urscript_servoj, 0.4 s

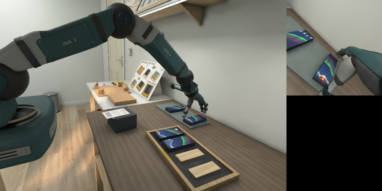R joints -3 57 71 14 1, 780 56 56, 1 1 -100, 100 4 1, 96, tips 15 -23 118, 21 116 118, 5 117 120. Torso joints 641. Base. Camera 206 -468 381, 44 85 -30, 89 -45 3
servoj([-0.0561, 1.0032, 1.2418, 0.2443, 0.0141])
rq_move(0)
set_thumb([0.015, -0.023, 0.118])
set_index([0.021, 0.116, 0.118])
set_middle([0.005, 0.117, 0.120])
set_torso([0.641])
set_base([0.000, 0.000, 0.0000])

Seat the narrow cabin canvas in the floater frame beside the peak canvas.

servoj([-0.0574, 1.0223, 1.2085, 0.2549, 0.0154])
set_thumb([0.013, -0.025, 0.116])
set_index([0.021, 0.119, 0.116])
set_middle([0.005, 0.119, 0.118])
set_base([0.000, 0.000, 0.0002])
